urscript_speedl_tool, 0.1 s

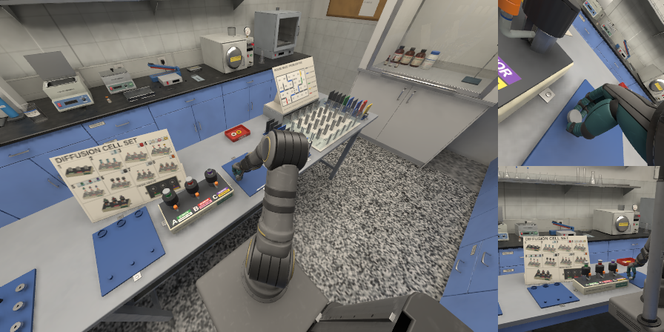R -57 670 553, 0 100 0, -63 0 77, 20, tips 13 20 105, 18 54 106, 3 51 106. Base. Camera 697, 0 73 68, 100 0 0

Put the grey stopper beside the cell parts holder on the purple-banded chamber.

speedl(in_tool([0.013, 0.006, -0.168, -0.01, 0.00, -0.56]), a=5)
rq_move(239)
set_thumb([0.000, 0.000, 0.000])
set_index([0.000, 0.000, 0.000])
set_middle([0.000, 0.000, 0.000])
set_base([0.000, 0.000, 0.00])
